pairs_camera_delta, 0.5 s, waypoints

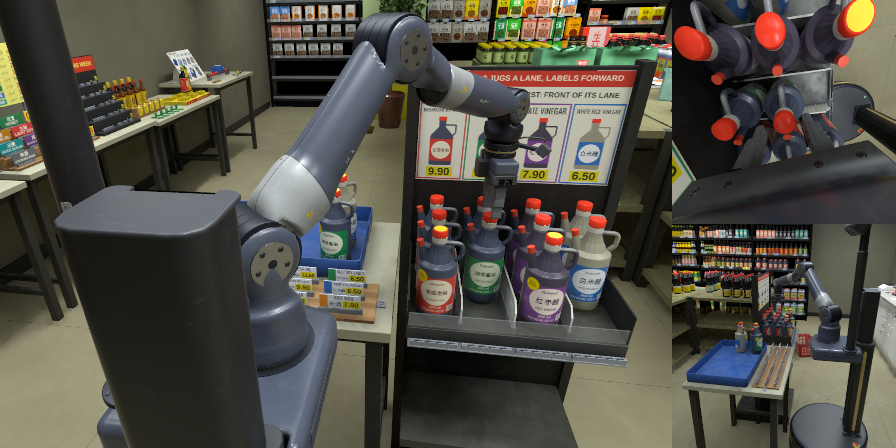R 345 -37 986, 2 90 43, 0 44 -90, 52. Base. Camera 642, -2 -90 -44

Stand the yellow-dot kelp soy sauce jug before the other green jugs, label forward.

position x=-120 y=-36 z=+22 rotation rx=-0.1 ry=-1.5 rz=-0.8
